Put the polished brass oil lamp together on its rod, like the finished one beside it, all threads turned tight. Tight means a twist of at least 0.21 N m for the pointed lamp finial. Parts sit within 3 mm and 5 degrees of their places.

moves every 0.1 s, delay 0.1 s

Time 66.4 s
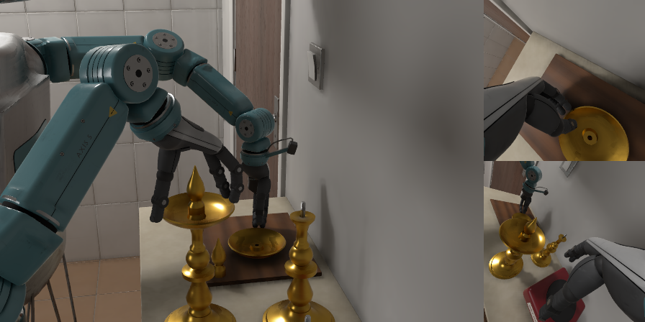C520 R478583430500600500580500560096t515488623i521606624m504606625e426580370 L505651545495579439494439421020t515471625i521436626m504435626e450562584

L500506494
L500502497
hold
hold
hold
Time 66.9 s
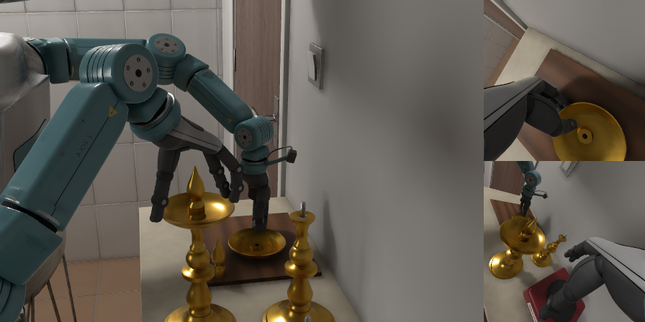C520 R478583430500600500580500560096t515488623i521606624m504606625e426580370 L505653543495580440493440421020t515471625i521436626m504435626e450563583

L500500501t500496500i500504500m500503500
L500501502t500494500i500506500m500506500
L500502503i500506500
L500502502t500495500i500500499m500506500
L500502502t500495500m500500499
L500502503t500495500
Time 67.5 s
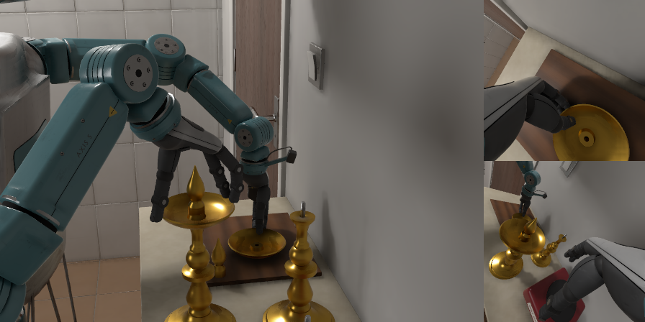C520 R478583430500600500580500560096t515488623i521606624m504606625e426580370 L505654545495580440493440421007t515463625i521439625m504441625e450564584

Lt500495499
Lt500497499m500500501
Lt500493497i500504499m500503500
Lt501484493i500510497m500506498
Lt503475488i499516494m500508496
Lt503476489i499514495m501508496
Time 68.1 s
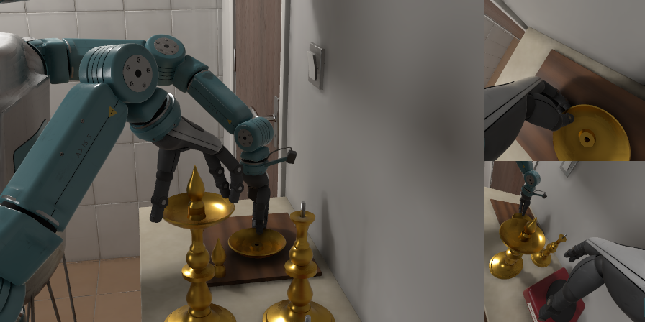C520 R478583430500600500580500560096t515488623i521606624m504606625e426580370 L505654545495580440493440421000t515457623i521443624m504443625e450564584

Lm501508496
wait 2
Li499513494
hold
L501499500498500500500
L501492501493500501500
L500483502486500502500
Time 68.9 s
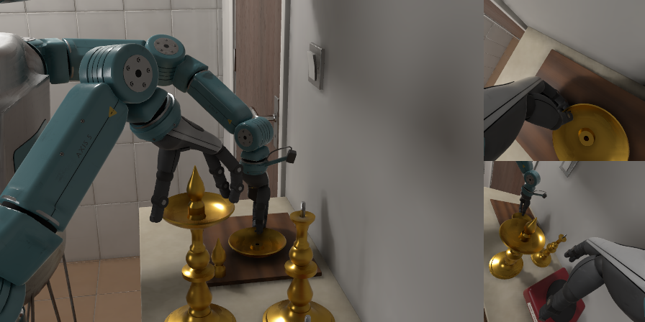C520 R478583430500600500580500560096t515488623i521606624m504606625e426580370 L506652545494576435494434425000t515456623i520443624m504443625e449564585

L500478502483500502500
L500477503482500502500
L501478502481500501500
L501478501481500501500
L500477500481500501500
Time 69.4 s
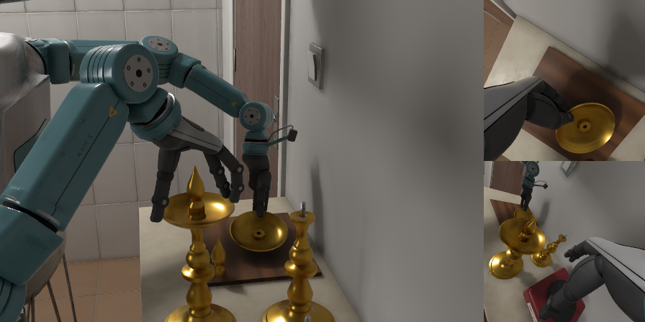C520 R478583430500600500580500560096t515488623i521606624m504606625e426580370 L506640545493551414496414449000t516458624i520444623m504443624e443566595

L498476498482499501500t503475488i501511496
L495474492485498501500
L491471484488497501500
L486467475493496501500e491484513
L483464469497495500500e491477512
